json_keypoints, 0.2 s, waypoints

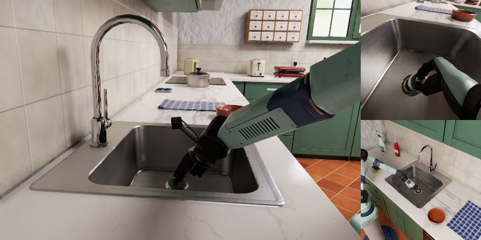R 545 -155 828, 50 -6 -86, -13 -99 0, 13, tips 15 33 124, 24 60 125, 6 60 125, -10 43 56, -22 42 51. Camera 483 562 1187, 8 -96 -25, -100 -9 2
{"arm": {"points": [484.5, -147.3, 931.2, 546.6, -139.0, 827.5, 542.5, -171.3, 827.6], "thumb": [15.3, 32.8, 123.9], "index": [24.0, 60.3, 125.2], "middle": [6.1, 60.3, 125.0], "ring": [-9.9, 42.6, 56.0], "little": [-21.7, 41.9, 50.6]}}

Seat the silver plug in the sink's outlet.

{"arm": {"points": [479.8, -150.8, 927.7, 541.0, -149.4, 824.0, 538.3, -169.2, 824.0], "thumb": [16.3, 48.2, 118.8], "index": [22.0, 52.2, 122.9], "middle": [5.9, 53.1, 121.9], "ring": [-10.0, 42.8, 55.9], "little": [-21.0, 41.0, 51.1]}}
